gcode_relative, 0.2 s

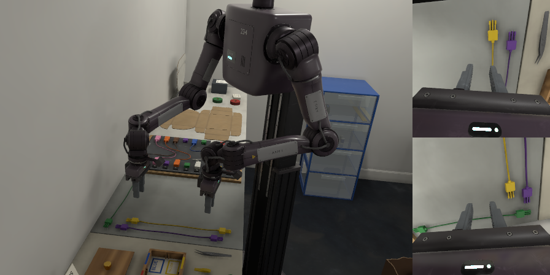R 479 -38 80, 0 0 -100, 67 75 0, 32. L 281 141 81, 0 0 -100, 67 74 0, 32. Base. Camera 828 1108 852, -43 -80 -42, -89 45 6

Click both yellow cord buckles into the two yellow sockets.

T1 G91 G1 X-0.2 Y0.5 Z0.1
T2 G91 G1 X-0.2 Y0.5 Z0.0
M100 (base) 1.6 8.0 4.6
